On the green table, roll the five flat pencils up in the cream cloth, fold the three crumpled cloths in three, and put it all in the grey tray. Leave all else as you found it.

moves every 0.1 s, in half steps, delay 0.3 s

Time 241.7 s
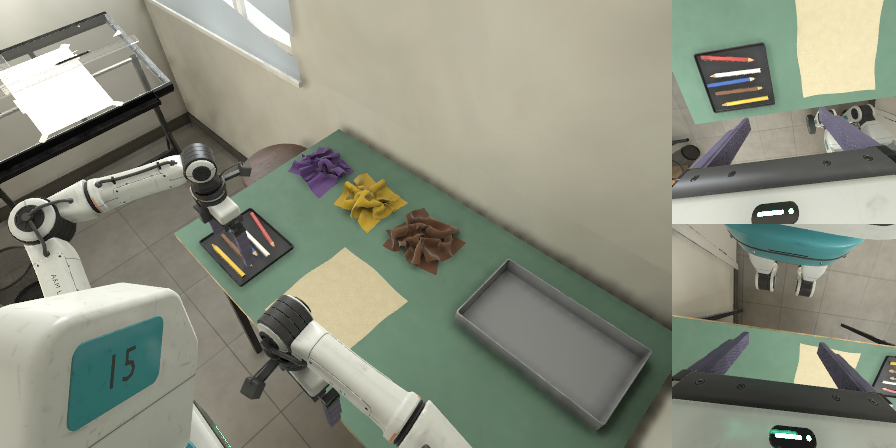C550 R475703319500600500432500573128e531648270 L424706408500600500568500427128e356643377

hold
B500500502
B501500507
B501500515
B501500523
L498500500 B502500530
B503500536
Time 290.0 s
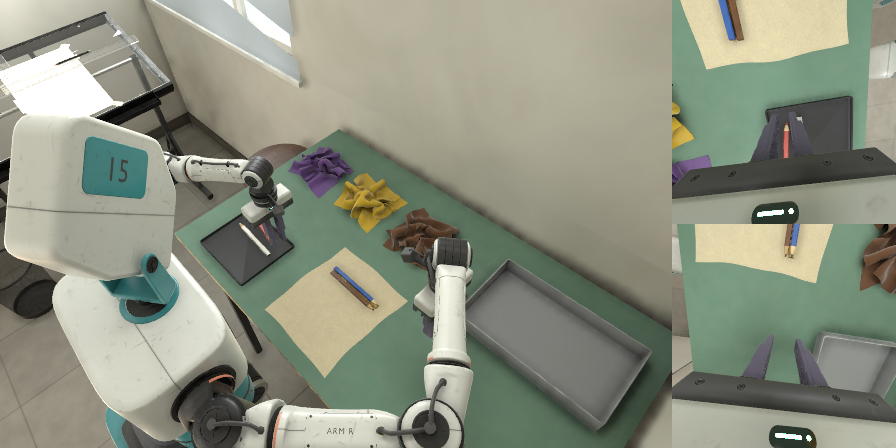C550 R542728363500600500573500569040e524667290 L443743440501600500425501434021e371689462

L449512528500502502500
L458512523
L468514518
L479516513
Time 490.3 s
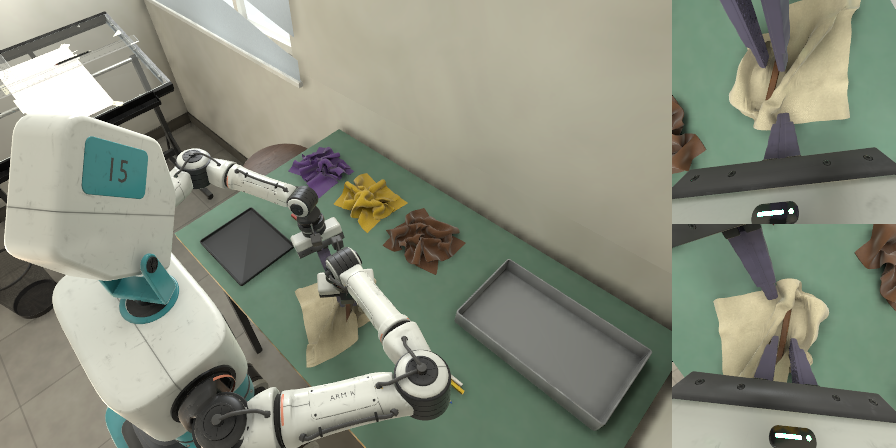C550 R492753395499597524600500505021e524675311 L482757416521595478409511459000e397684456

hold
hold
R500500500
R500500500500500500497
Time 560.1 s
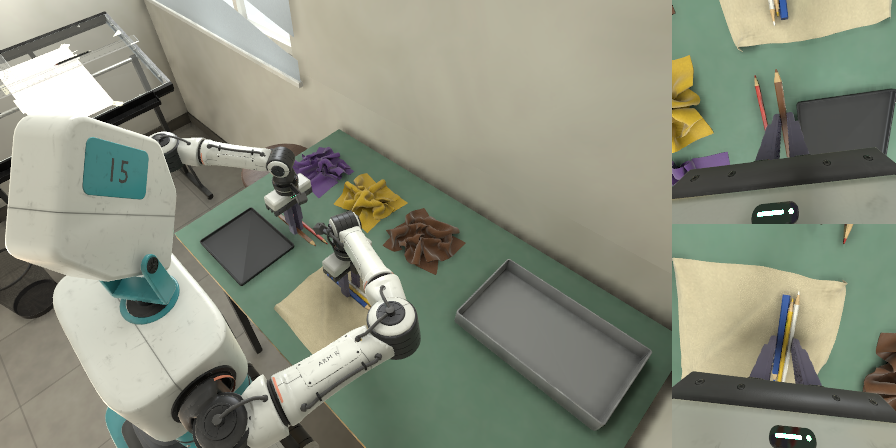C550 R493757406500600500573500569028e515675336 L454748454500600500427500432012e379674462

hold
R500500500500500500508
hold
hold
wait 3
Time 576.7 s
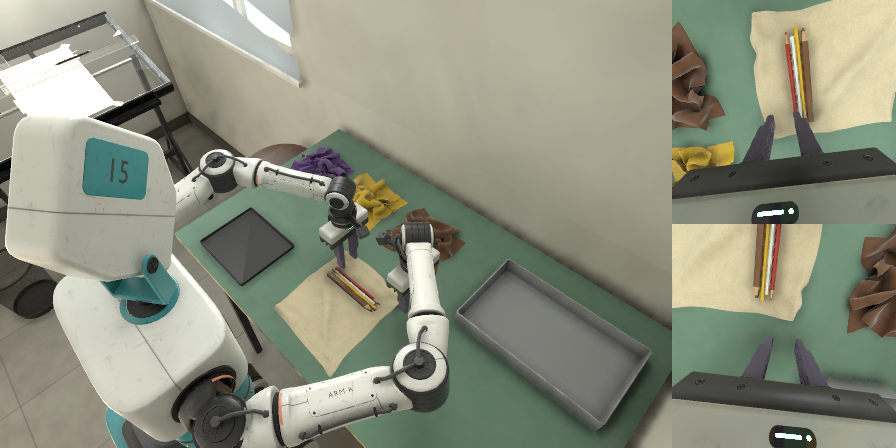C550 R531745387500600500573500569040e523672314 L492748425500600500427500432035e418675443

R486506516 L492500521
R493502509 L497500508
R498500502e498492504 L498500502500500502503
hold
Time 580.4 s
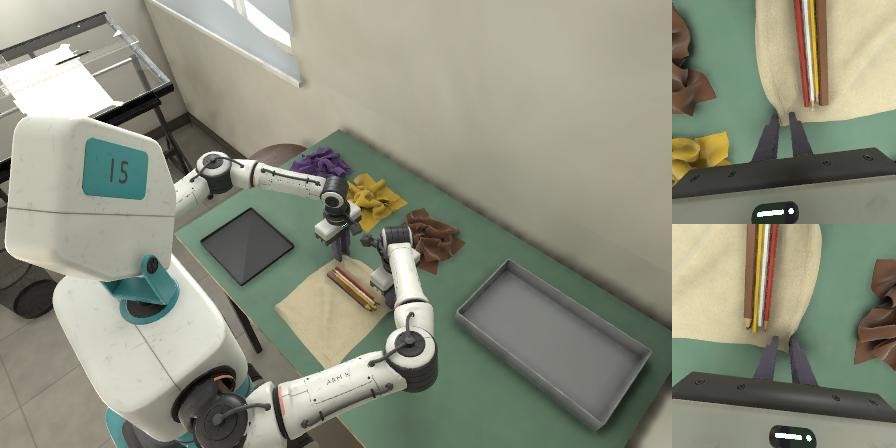C550 R522758396500600500573500568022e521677322 L488758436500600500427500432019e414679446

R493502495500500500497 L493502495
L496502497500500500497
R498502498500500500497
R500502498 L500502500498500500497
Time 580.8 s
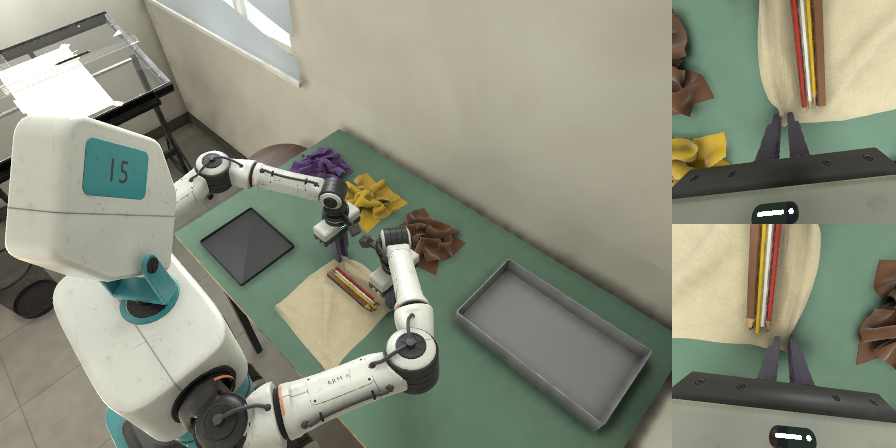C550 R521758395500600500573500568012e521677322 L487758435500600500427501432013e413679447

R500502498500500500497
L500502500500500500497
R500502500498500500497
hold
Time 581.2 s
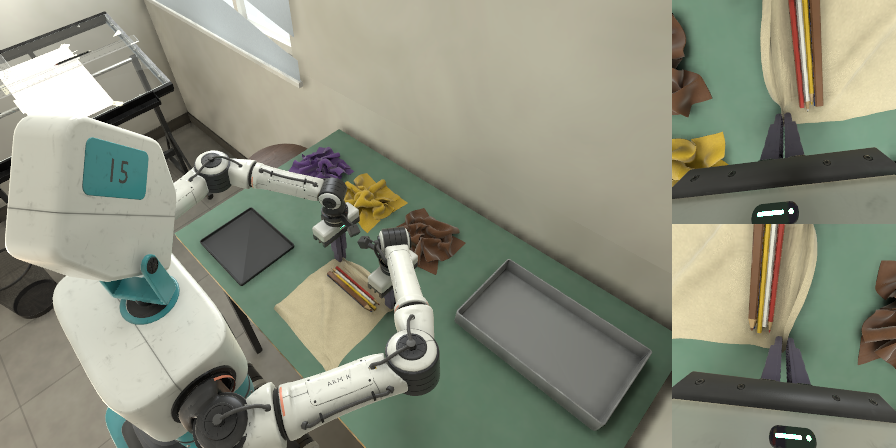C550 R521758395500600500573499568003e521676321 L486758434500600500427500432004e413679447

hold
R500498498504500498506 L498498500502500498500
R498494498505500495500 L498492498505500495506
R498488498507500493500 L498486498509498491500
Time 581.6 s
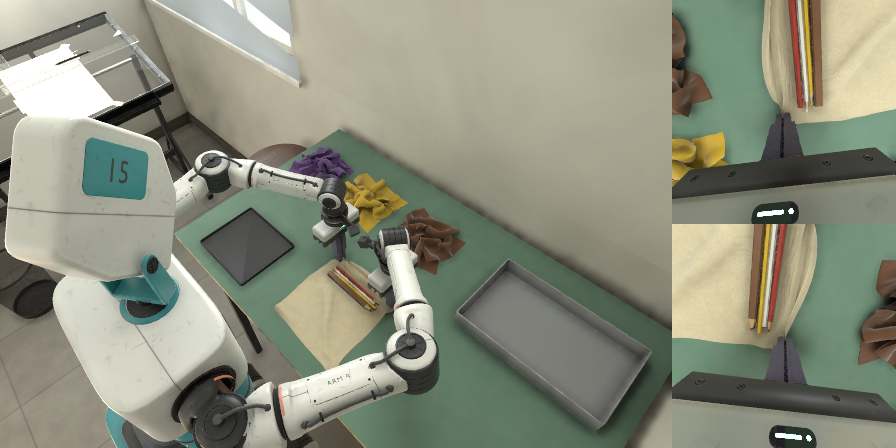C550 R521758395501600500573500568002e521676321 L486758434500600500427500432002e413679447

R498484496511500489500 L496482498511498489500
R495484495512500486500 L496480497512500486500
R496486497514500486500 L495482495512502486500e483474510
R496490497514500486500 L493486495512500486500e481478510
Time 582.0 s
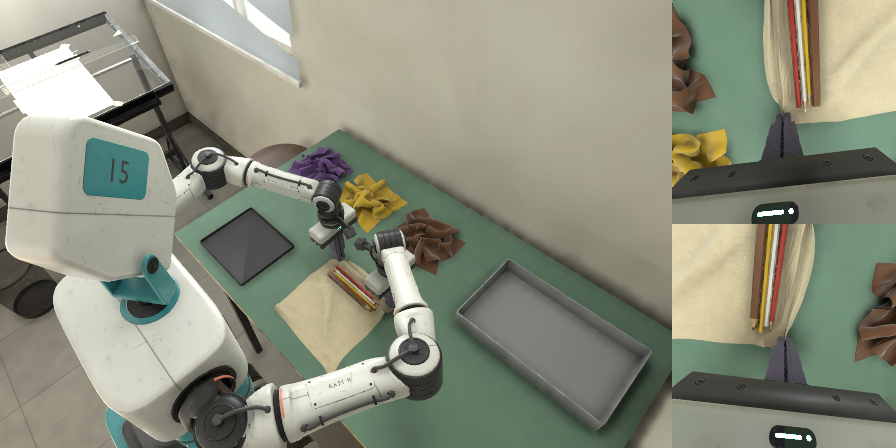C550 R520756395505600504573493568002e522675319 L486756434506600505428508431002e411678449

R497492494514500486500 L493490495512500486500e481488510
R495494495514500484500 L491492495514500484500e485488508
R495494495514500482500 L491492495516500484500
R495494493516500482500 L491492493516500484500
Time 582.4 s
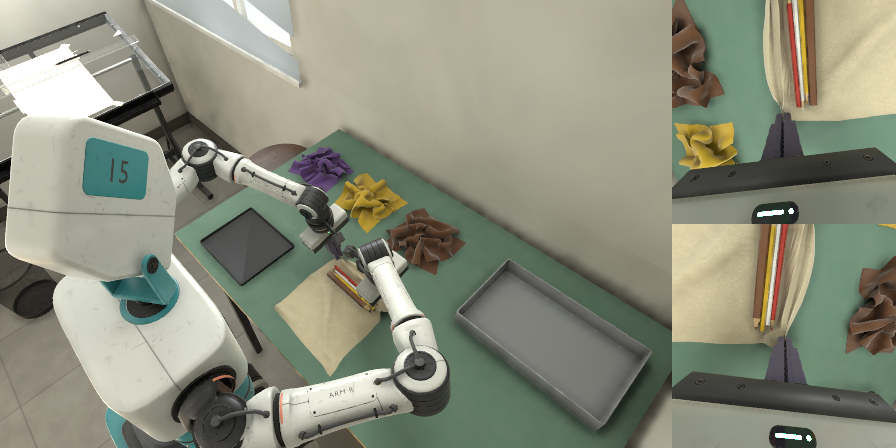C550 R519754393516597515571478567002e524673312 L484752433516598515429522433003e406673452

R495496493516500484500 L491494493516500484500
R495498493514500484500 L489496493516500484500
R493500495514500484500 L489498493516500484500
R493500495514500484500 L491500493516500484500
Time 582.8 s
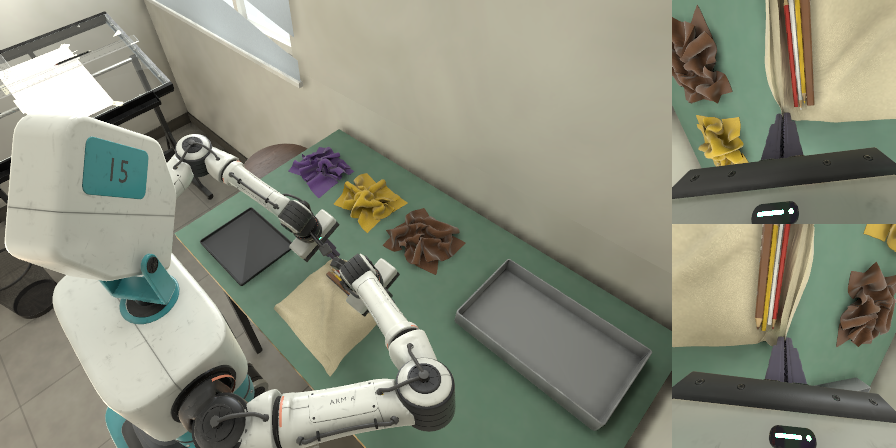C550 R518752392529592527567461563002e525672306 L483751431529592526433539437003e402671453

R495500493514500484500 L491502491514498486500
R495502493514500484500 L491504491514498486500
R493502493514500484500e502512496 L491504491514500486500
R493502493512500484500e500514502 L491504493514500486500
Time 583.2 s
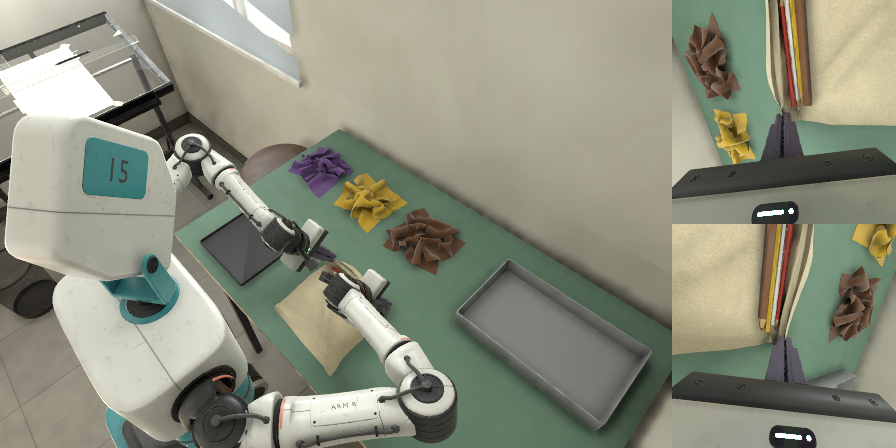C550 R517752391539584537561446558002e525674303 L480750429540584537439555443003e401671454

R493502495510500487500e500514504 L491504493512500486500
R496502497509500491500 L493504495509500491500
R498500496507500493500 L496502497505500495500
L500502498504500498500
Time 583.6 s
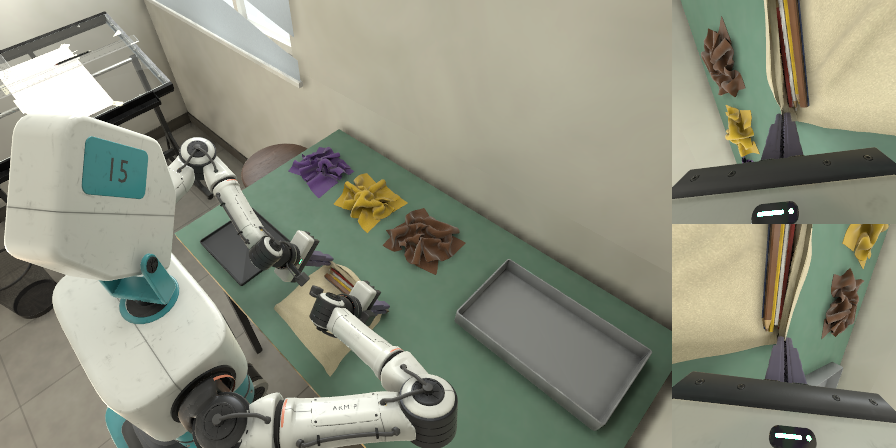C550 R515752389549575545554434552002e525677302 L478751428548574546446567449003e404673453

L500500500
hold
hold
hold
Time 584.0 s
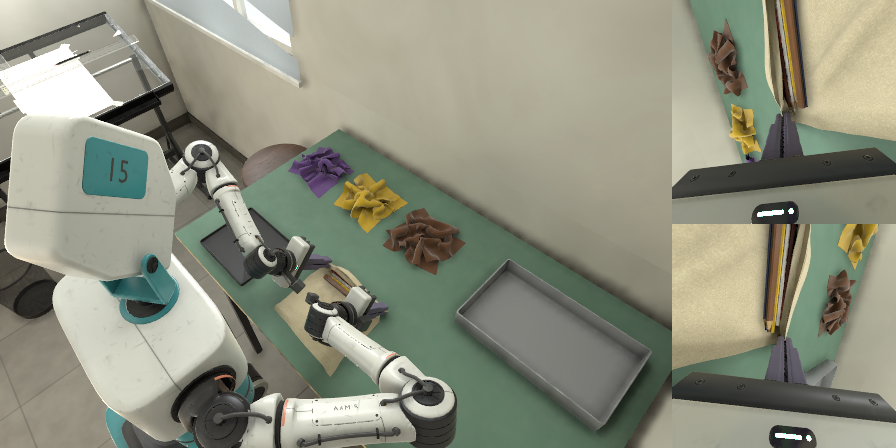C550 R514752389552571549551429548002e525679302 L478751427551571549449571452003e405675452

hold
hold
hold
hold
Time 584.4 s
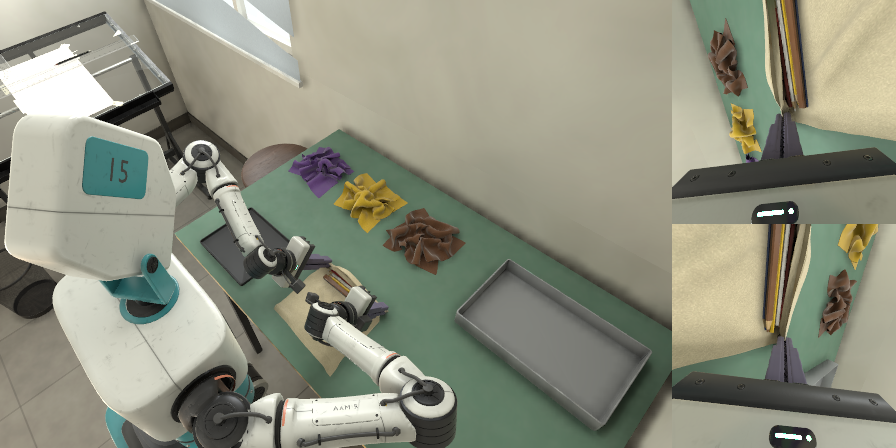C550 R515752389551571549551429549002e525679302 L478751427551571549448571452003e405675452

hold
hold
hold
R500500500
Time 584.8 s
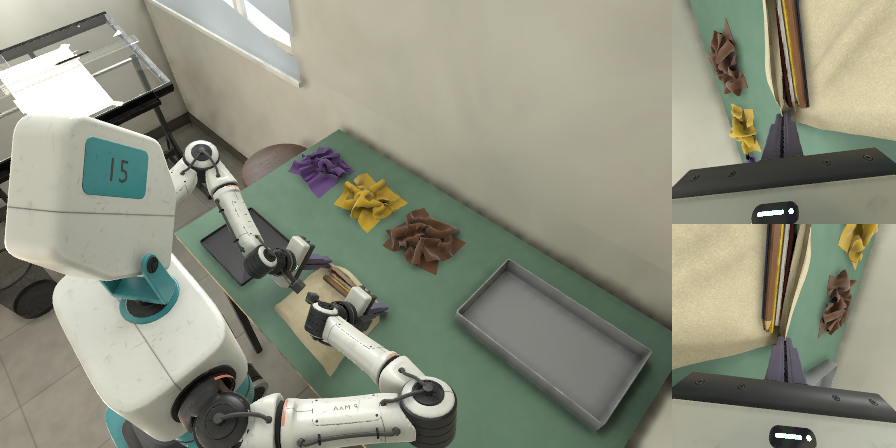C550 R515752389552571549551429549002e525679302 L478751427551571549448571452003e405675452

hold
hold
hold
hold
hold
hold
R500500500
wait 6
R500500498502500498500 L498502498502500498500
L498502498502500496500
R498502496503500496500 L496502497503500496500
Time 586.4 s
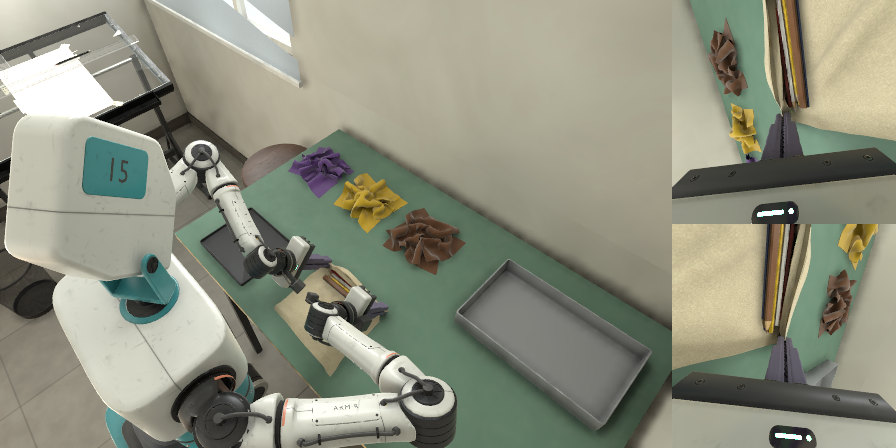C550 R514752389552571548551429549002e525679302 L478751427551571549448571452003e405675452

R495502495507500493500 L494502497507500495500
R493502493509500491500 L493504495509500493500
R491502495507500491500e499506512 L493502495509500491500
R484502500507500493500e494454551 L493502495507500491500
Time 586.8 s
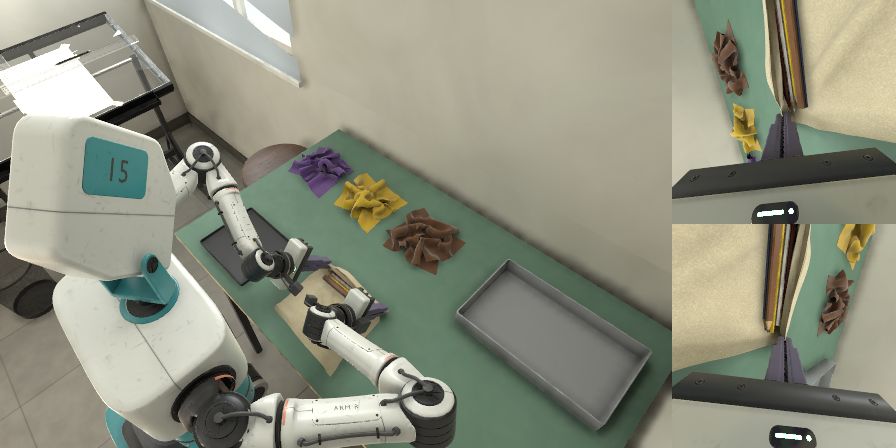C550 R514752388553568550549427547002e525680302 L477752426553568550451573453003e405676452

R492502497507500493500e484402585 L493502495505498493500e515506494
R501500492503502494500e475404581 L494502497505498495500
R503498492502502496500e477436557 L498500496503500496500
R502500496e486464532
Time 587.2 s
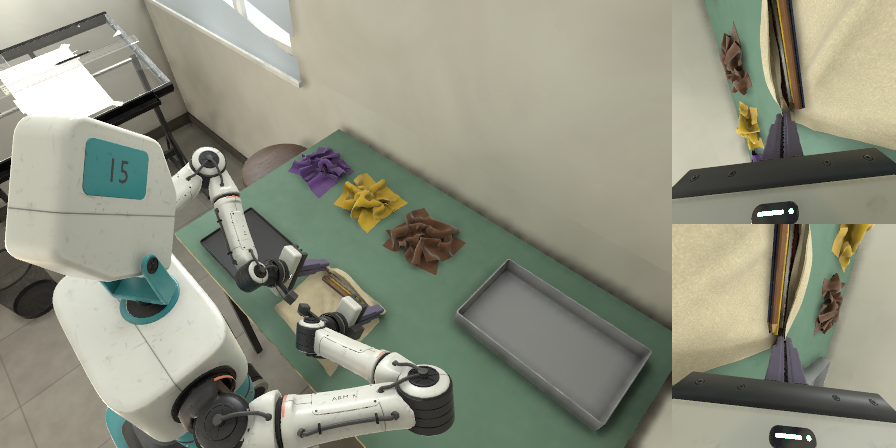C550 R512753388556562554545422543002e525678307 L476752425557562554455579458002e408679451

hold
hold
hold
hold
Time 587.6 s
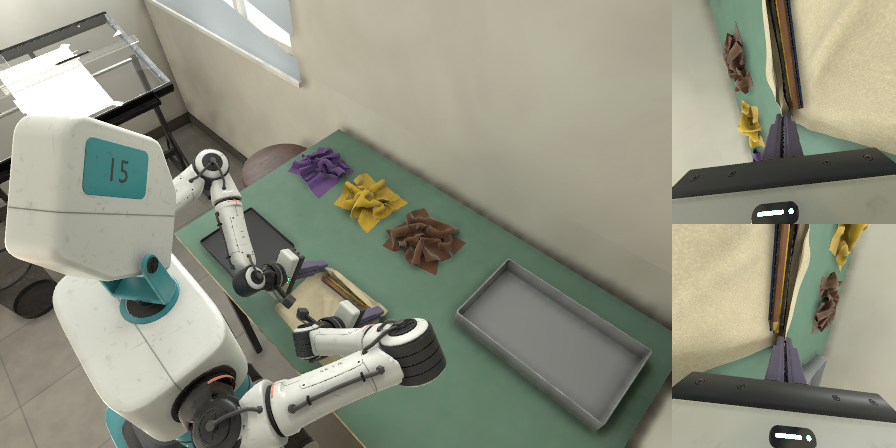C550 R512753386559559556542419540002e520663319 L475752424559559555458581459002e410680449

hold
hold
hold
hold
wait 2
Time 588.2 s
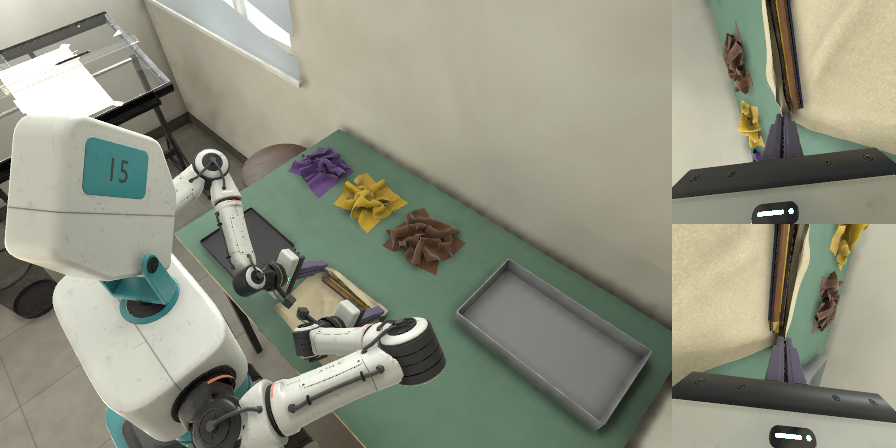C550 R512753386559559555543419541002e520663320 L475752424559559555457581459002e410679449

hold
hold
hold
hold
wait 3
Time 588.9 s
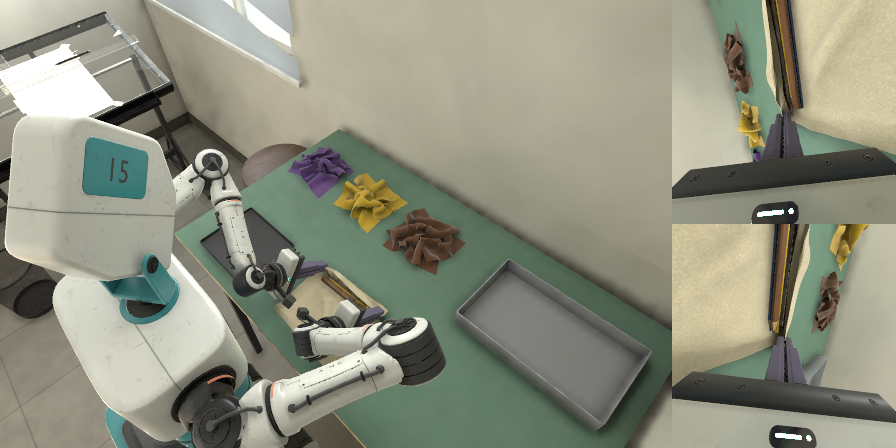C550 R512753386559559555543419541002e520663320 L475752424559559555458581459002e410679449

hold
hold
hold
hold
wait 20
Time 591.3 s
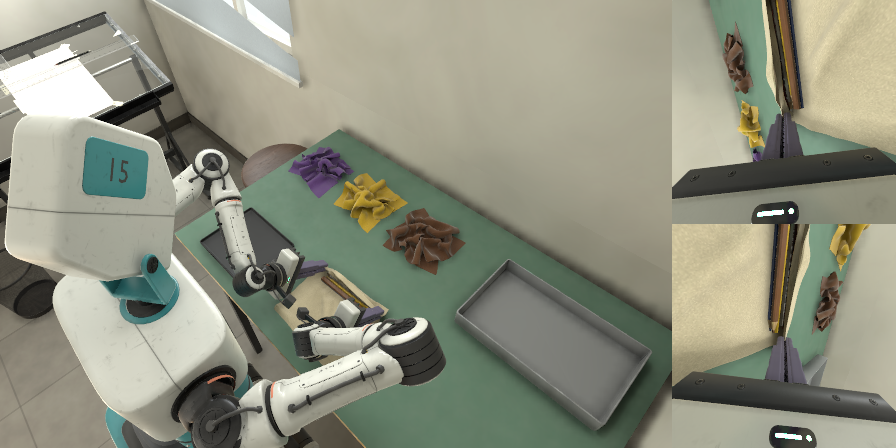C550 R512753386559559555543419541002e520663320 L475752424559559555457581459002e410679449

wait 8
R502500500500500500510 L500500500500500500510
hold
hold
hold
hold
hold
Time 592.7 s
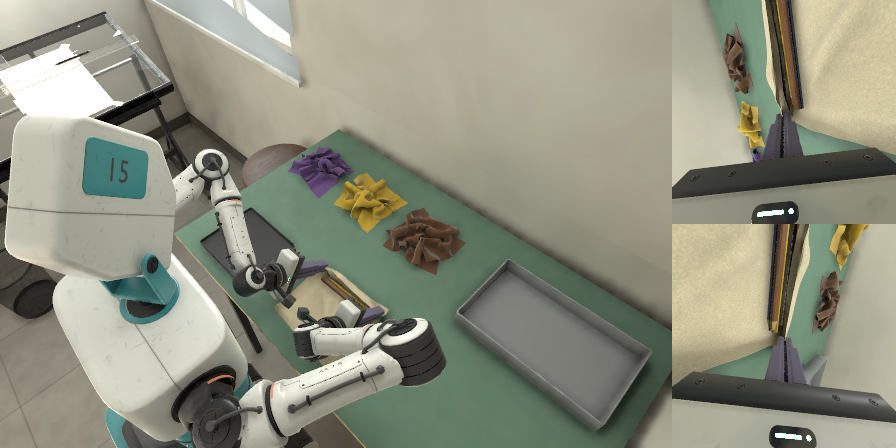C550 R512753386559559555543419541010e520663319 L475752424559559555457581459002e410679449

L500500500
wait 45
R498500498498500502500 L498500498500500502500
R496502497497500504500e504508485 L496502498497500504500
R493502495495500507500e507510477 L495502495493500507500
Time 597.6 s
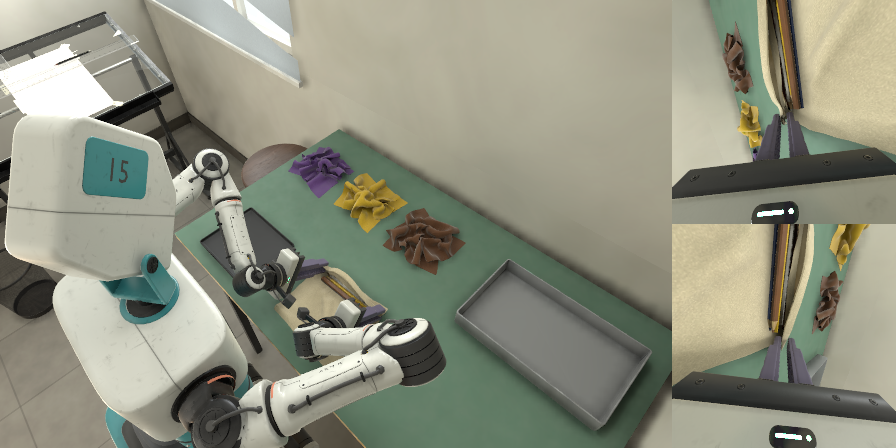C550 R512753386559559555543419541012e520663320 L475752424559559555458581459012e410679449

R493504491491500509500 L493504493491500509500
R493502491489500511500e503494477 L489504493489500511500
R489504491487500512500e507498475 L487504491490500513500
R489504489487500512500e505498477 L491504489490500513500
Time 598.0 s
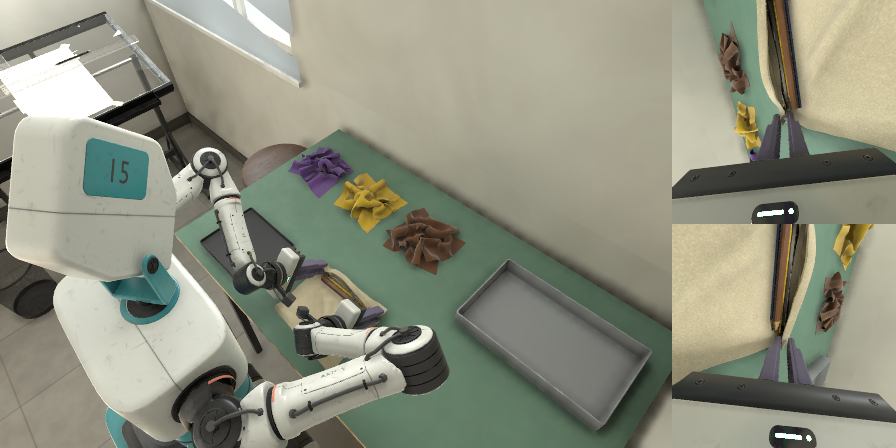C550 R511753385556563553546422543012e521664317 L474753423556563553454578456012e409679450

R491504489490500513500e502494480 L491504491487500512500
R491502491490500513500e502496480 L491504493487500512500
R491502493489500511503e502502484 L491504493489500511503
R491504493489500511500e502504486 L493504491491500511500
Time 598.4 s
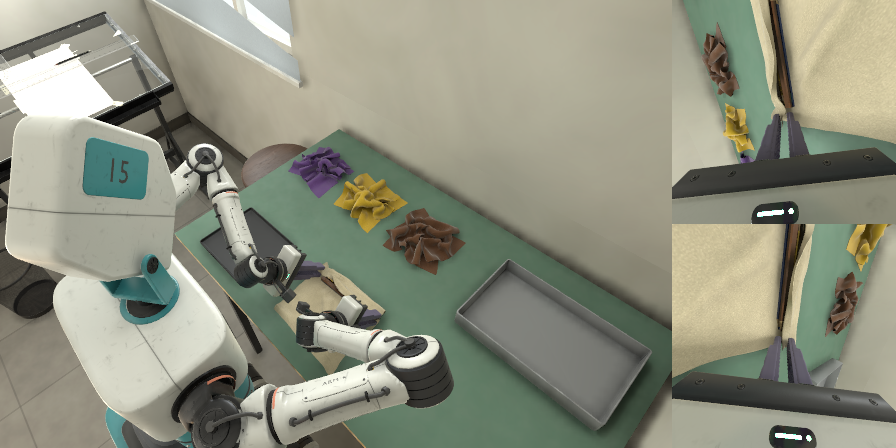C550 R509754383551571548552430549012e522663312 L472754422551571548448570451012e407677451

R491504493489500511500e502502486 L491504493489500511500
R493504491489500511500e501502488 L491504493489500511500
R493502491489500511500e501502488 L491502493489500511500
R491502491489500511500 L491502491489500511500
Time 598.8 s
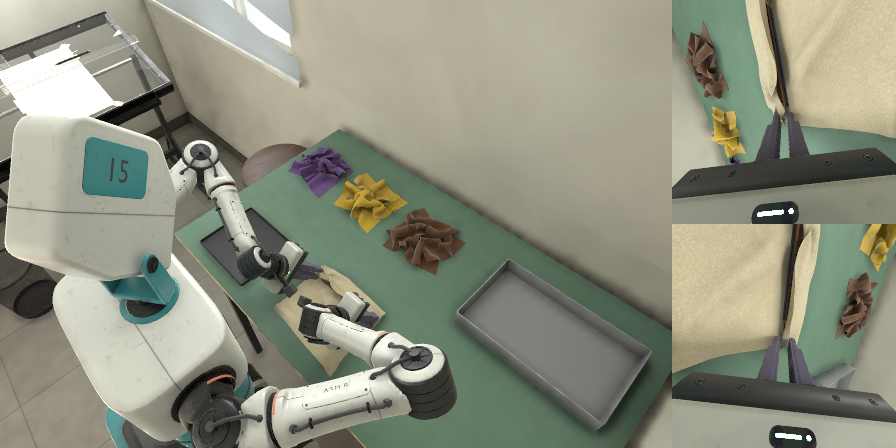C550 R507755381543580541558441555015e523662308 L470755420543580541442560445013e405675452

R489502489489500511505 L489500489487500512505
R487492490488500514500 L486492488486500514500
R484484486486500516506 L486484486486500516506
R484474482484500518500 L482474484484500518500
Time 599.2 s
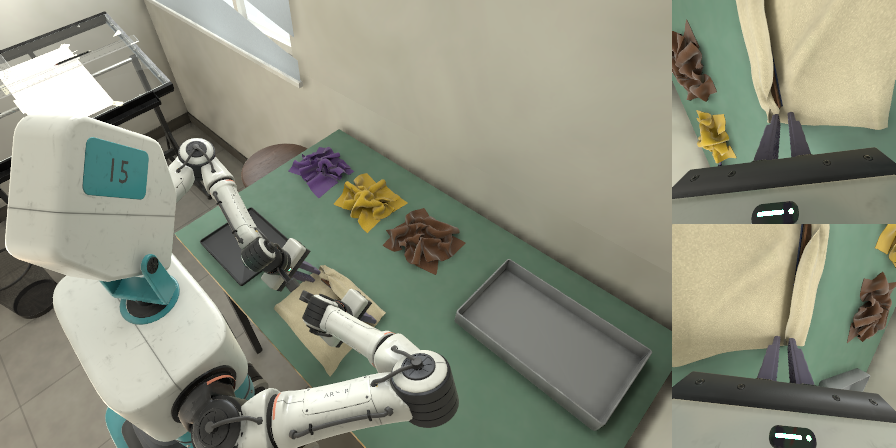C550 R505755379536587533563451560020e523662305 L468755418536587534437549440021e403674454

R482468482484500518504 L482468482484500518504
R484472488486500514500 L484472486488500514500
R489480491491500509500 L489480489491500509500
R495490495495500505500
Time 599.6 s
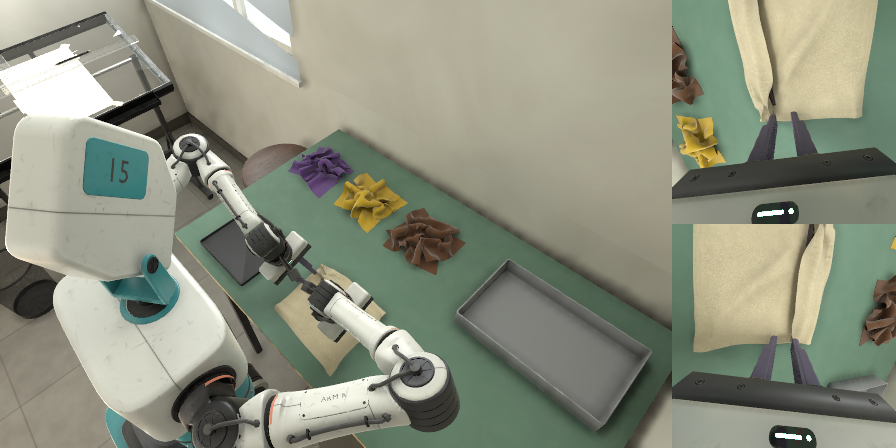C550 R501751376525594524568466564030e522658303 L464750414525594523432534435031e400671455

R498496498 L500496498
L500500500
R500500500
hold
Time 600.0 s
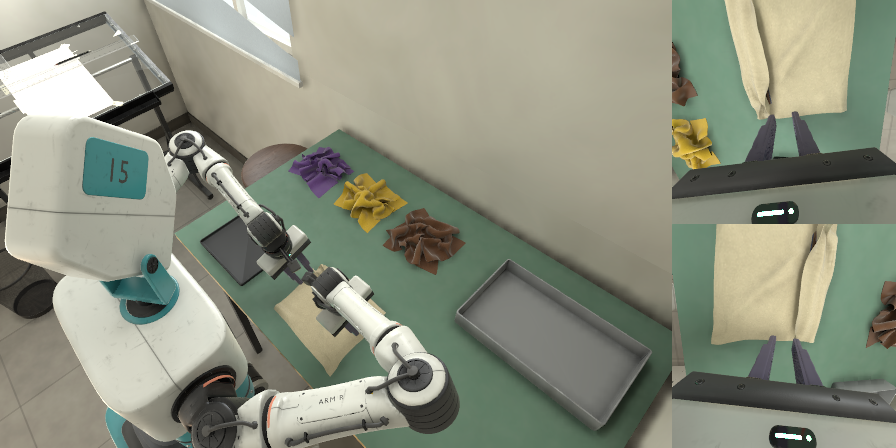C550 R499747374519597518570474566030e522655301 L462747413519596518430526434030e399669455

R495500495498500502500 L495500495498500502500
R488500487497500504503 L488500487497500504503
R479500476495500507500 L480500480495500507500
R470500467493500507506e497492492 L470500471491500509506e500496500
R463500460491500509500e497492492 L466500466489500509500e500496498
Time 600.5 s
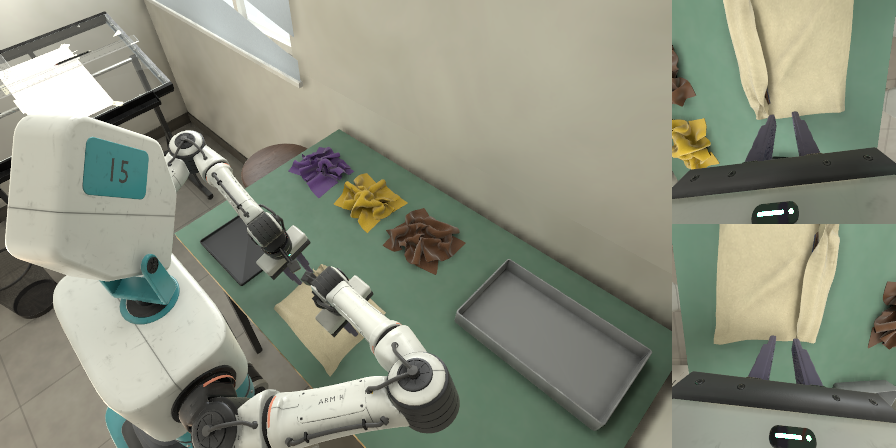C550 R499747374518597517570475567030e522655301 L462747412519597517430525434030e399669455

R459502457489500511503e499498490 L461500462489500511507
R458500455487500512500e501500490 L461500460489500511500
R458500455487500512500e501500492 L461500458489500511500
R461500460489500511500e501500492 L463500462489500511500
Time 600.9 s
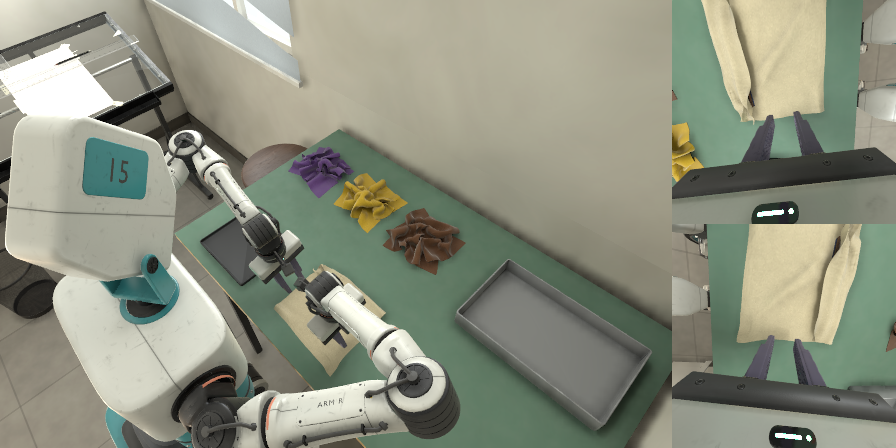C550 R492747367513598512571482568036e521654299 L456747406513598512428517432036e399668455

R468500466491502511503e501502490 L470502469491500511503
R475500473493500509500 L477502479493500509500
R484500484495500505500 L486500486495500505500
R491502493 L493500493
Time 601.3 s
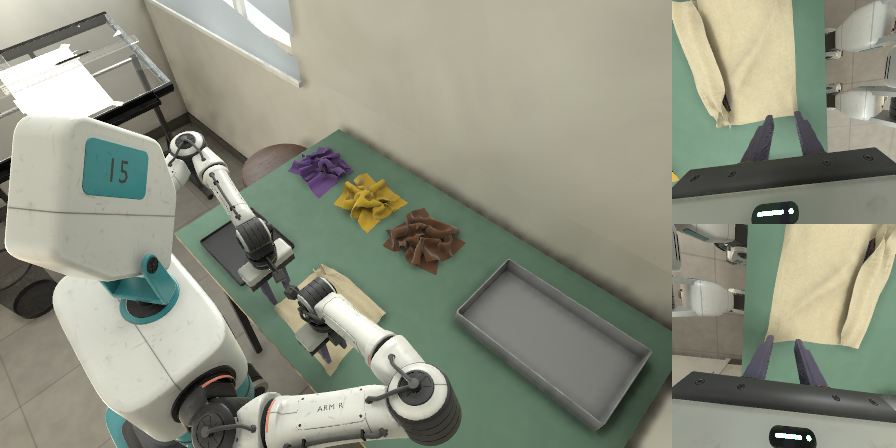C550 R482747356503600503573496569042e521654297 L447747397503600503427504431042e400669454

R498500498
hold
L500500500
R500502500
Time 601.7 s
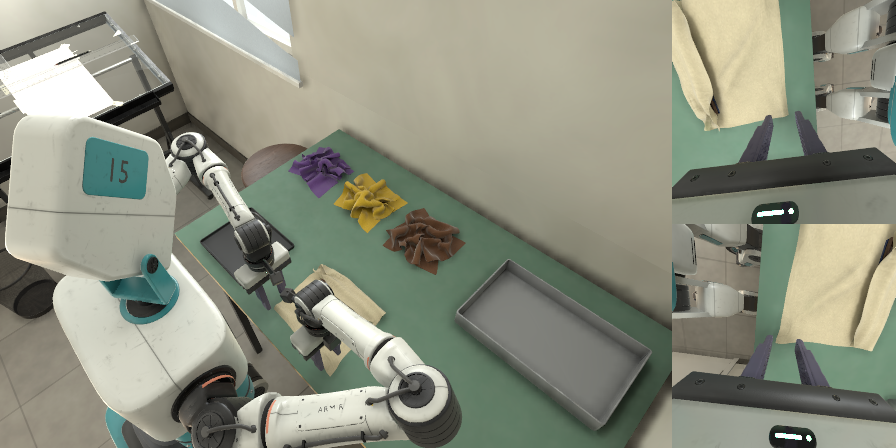C550 R479747353500600500573500568042e521654296 L444747394500600500427500431042e400670454

R500508500 L500506500
R498514500 L502514500500500500497
R498524502 L504524502
R500532504500500500497 L506532501
R500534504 L506536501
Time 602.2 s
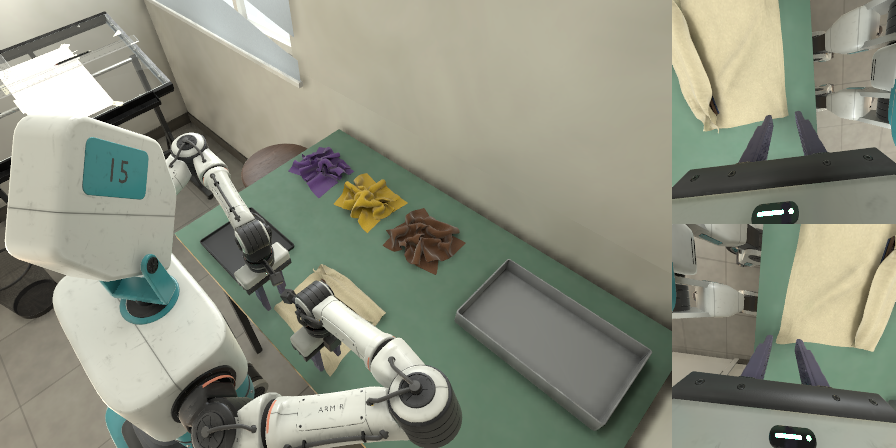C550 R479748353500600500573500568042e522655297 L444748394500600500427500431042e400670454

R498532502 L504534500
R498526502 L504524500
R498518502 L504518502
R500508502
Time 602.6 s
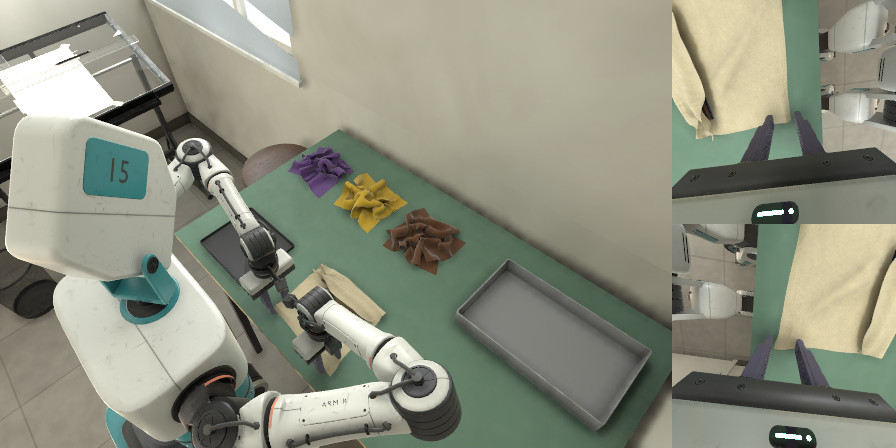C550 R479754354500600499573500568042e522658300 L445754394500600500427500431039e401674454

L500502500
R500502500
hold
hold
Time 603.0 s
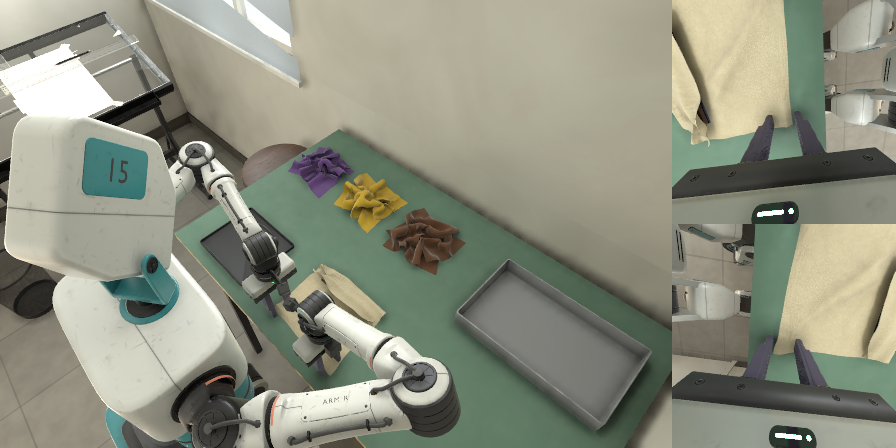C550 R479758354500600500573500568039e523660302 L446758394500600500427500431039e402677454

hold
R502502502500500500496 L502502502500500500497
hold
R504502503 L504502503500500500497
R505502505500500502497 L504502503498500500497
R504502503500500502497 L504502503
R504502503500500500497 L504502503500500500497
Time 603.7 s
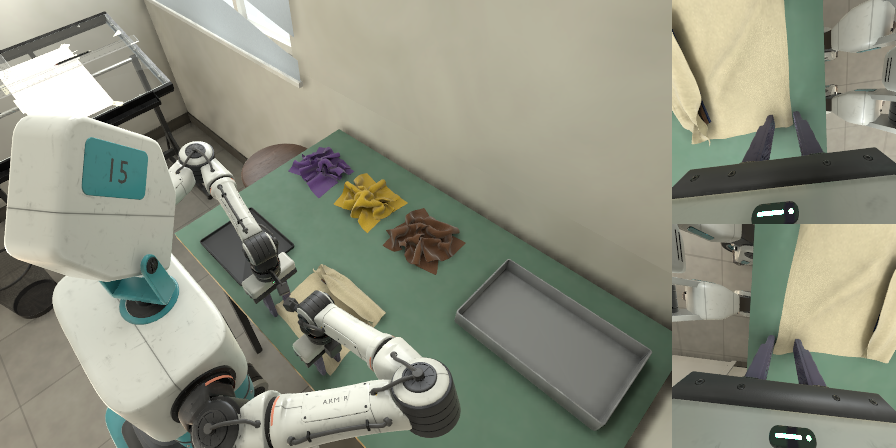C550 R479758354501600500573499568035e523660302 L446758394500600500427501431035e402677454

R504502503500500500497 L504502503
R504502503500500500497 L504502503500500500497
R504502503500500500497 L504502503
R504502503500500500497 L504502503500500500497
